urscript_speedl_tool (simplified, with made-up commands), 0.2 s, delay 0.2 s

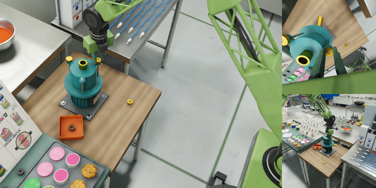R -61 956 907, 0 100 0, 83 0 56, 23. Base. Camera 1190, 10 78 62, 99 -12 0

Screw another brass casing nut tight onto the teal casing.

speedl(in_tool([0.000, 0.000, 0.000, 0.01, 0.00, 1.52]), a=5)
rq_move(255)
set_base([0.000, 0.000, 0.00])
